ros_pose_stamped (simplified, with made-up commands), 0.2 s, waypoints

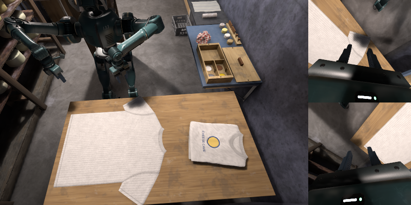R 445 -232 305, 0 0 -100, 59 81 0, 46. L 453 156 269, 0 0 -100, -58 81 0, 47. Base. Camera 1139 335 1060, -52 1 -85, 7 100 -3
right_pose: {position: {x: 0.4449, y: -0.2316, z: 0.3048}, orientation: {x: 0.312, y: 0.950, z: -0.001, w: 0.001}}
right_gripper: {position: 0.0463}
left_pose: {position: {x: 0.4526, y: 0.1564, z: 0.2685}, orientation: {x: 0.304, y: -0.953, z: -0.001, w: 0.001}}
left_gripper: {position: 0.0468}
base: {forward: 0.0000, left: 0.0000, turn_left: 0.000}

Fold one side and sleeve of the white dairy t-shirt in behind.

right_pose: {position: {x: 0.4841, y: -0.2444, z: 0.2348}, orientation: {x: 0.442, y: 0.897, z: 0.000, w: 0.003}}
left_pose: {position: {x: 0.4540, y: 0.1763, z: 0.2085}, orientation: {x: 0.437, y: -0.899, z: -0.001, w: 0.001}}
base: {forward: 0.0001, left: -0.0003, turn_left: 0.000}
